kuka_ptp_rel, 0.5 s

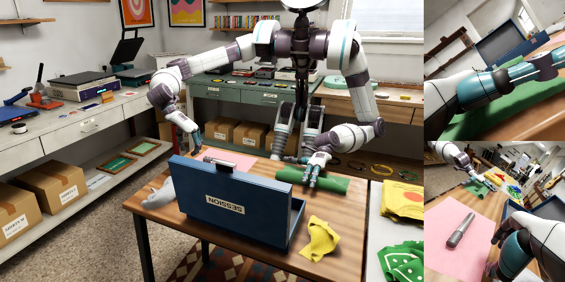R joints 86 56 -67 86 107 -70 -63, 732 -299 918, 0 0 -100, 11 99 0, 44, tips 21 26 153, 30 90 155, 6 90 154. L joints 8 24 -16 125 -19 -43 39, 582 191 765, 50 0 -87, -87 0 -50, 119, tips 154 -2 40, 37 -178 119, 6 -186 129. Torso joints 475. Base. Camera 1655 294 1456, -80 -42 -42, -45 89 -2

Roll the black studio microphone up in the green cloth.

R: GRIP(44.3)
L: PTP_REL {A1 2.64, A2 0.16, A3 -0.50, A4 -2.14, A5 1.53, A6 0.20, A7 -0.63}
L: GRIP(118.8)
L: SET_index({index_x -0.1, index_y 0.3, index_z 2.0})
